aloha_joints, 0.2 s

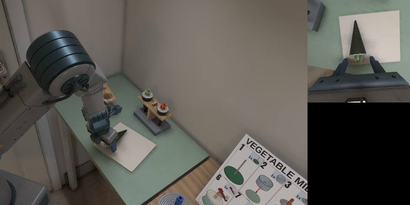R joints 65 37 40 132 -79 19 -119, 425 -204 39, 22 -8 -97, -32 -95 0, 68. Torso joints 516. Base. Camera -149 -454 820, 75 12 -66, 27 -95 13
[1.137, 0.645, 0.697, 2.307, -1.386, 0.339, -2.080, 0.62, 0.516, 0.000, 0.000, 0.000]

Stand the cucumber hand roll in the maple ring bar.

[1.124, 0.682, 0.699, 2.256, -1.359, 0.363, -2.115, 0.62, 0.516, 0.000, 0.000, 0.000]
